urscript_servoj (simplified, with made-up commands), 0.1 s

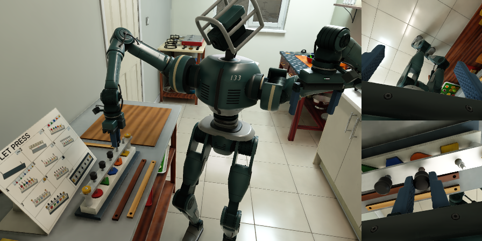R joints -39 134 16 107 -60 54 104, 428 -339 152, -1 1 -100, -97 -24 0, 23. L joints 157 66 -120 104 -57 115 -111, 336 351 424, 0 0 -100, 50 -86 0, 110. Torso joints 393. Base. Camera 1129 290 740, -80 -38 -47, -44 90 3
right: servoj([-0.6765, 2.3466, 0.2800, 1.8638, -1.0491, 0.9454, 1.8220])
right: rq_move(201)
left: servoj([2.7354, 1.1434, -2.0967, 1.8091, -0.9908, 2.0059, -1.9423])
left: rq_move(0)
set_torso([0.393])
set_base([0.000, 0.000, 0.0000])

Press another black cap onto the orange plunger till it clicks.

right: servoj([-0.6912, 2.3504, 0.2797, 1.8624, -1.0542, 0.9313, 1.8256])
right: rq_move(254)
set_base([0.000, 0.000, -0.0001])
